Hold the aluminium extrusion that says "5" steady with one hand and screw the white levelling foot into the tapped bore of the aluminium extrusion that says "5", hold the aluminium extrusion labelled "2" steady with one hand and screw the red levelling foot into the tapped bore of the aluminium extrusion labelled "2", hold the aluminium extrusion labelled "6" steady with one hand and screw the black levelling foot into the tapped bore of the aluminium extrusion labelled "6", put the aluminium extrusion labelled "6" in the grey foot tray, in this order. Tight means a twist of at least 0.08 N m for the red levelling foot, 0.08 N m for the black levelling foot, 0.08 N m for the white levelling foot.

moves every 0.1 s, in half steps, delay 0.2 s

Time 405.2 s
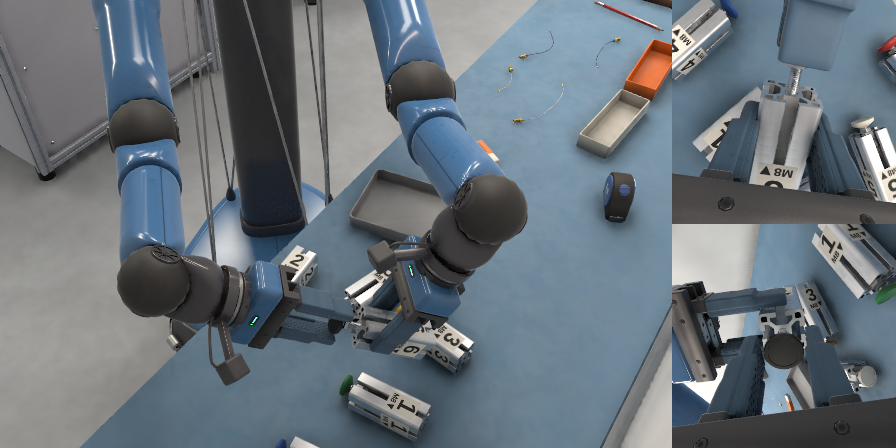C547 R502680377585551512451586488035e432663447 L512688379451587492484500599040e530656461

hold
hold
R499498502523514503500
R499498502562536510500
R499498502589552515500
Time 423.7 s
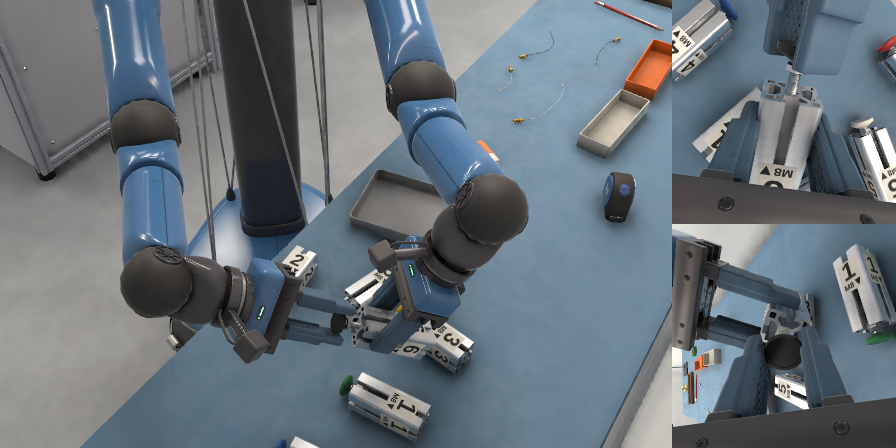C547 R503680377586550512464576445029e433663447 L512688379450586492484500599040e530656461

hold
hold
hold
R500500500477486497500
R500500500436462489500
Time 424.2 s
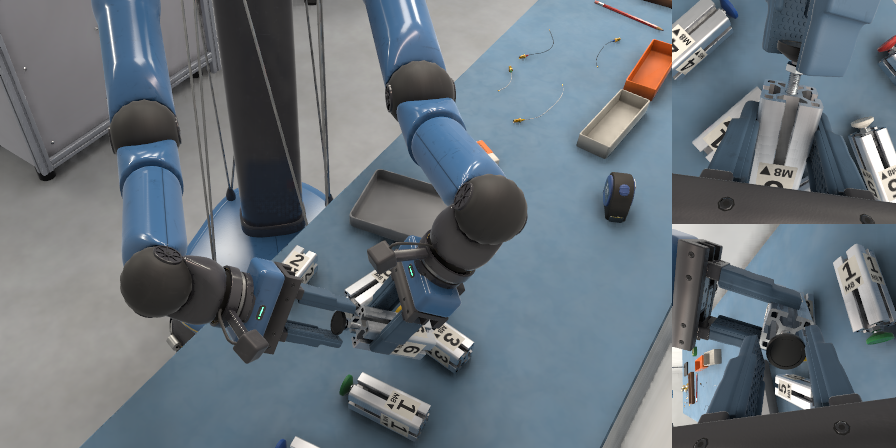C547 R503680378586550512464576445035e433663447 L512688379451587492484500599040e530656461

R499498502409446484500
R499498502402442485500
R499498502400440484500
R501498503400440484500
R501498503400442484500
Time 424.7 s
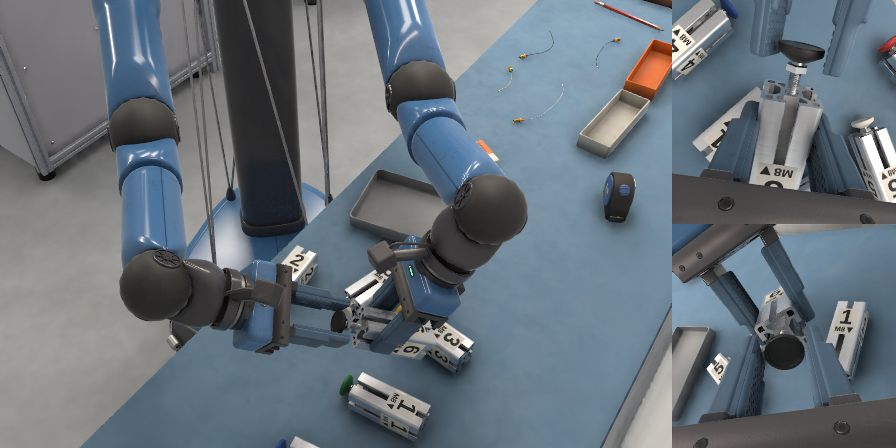C547 R502680378586549514503521402035e433662447 L512688379451587492484500599040e530656461

R499500502400442484500
R499500502400440484500
R499498502400440484500
R499498502400440484500
R500498500400440484500
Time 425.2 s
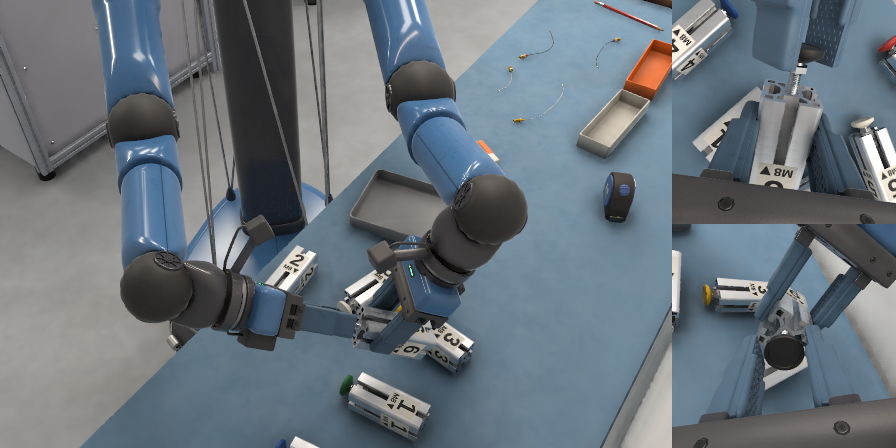C547 R503680378585550515546440435035e433660446 L512688379451587492484500599040e530656461

R500498500400440484500
R499500502400442484500
R499500502400442484500
R500500500400440484500
R500498500400440484500
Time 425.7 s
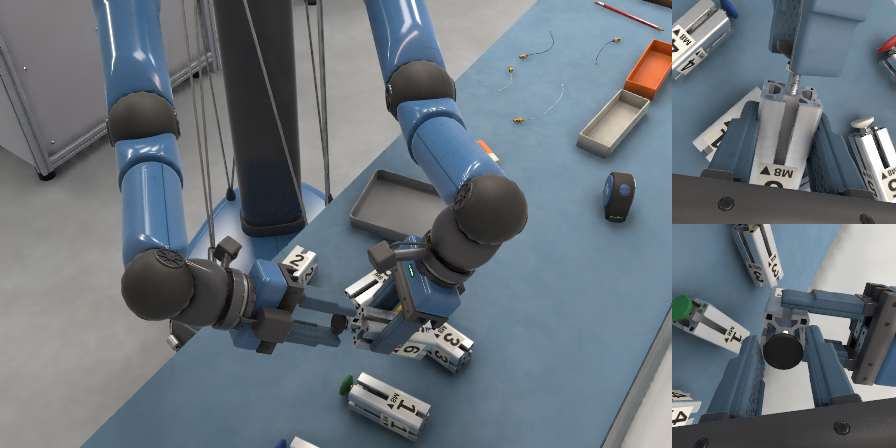C547 R502680378584552515539422549035e433659446 L512688379451587492484500599040e530656461

R500498500402442485500
R500498500400442484500
R500498500400440484500
R499500502400440484500
R499500502400442484500
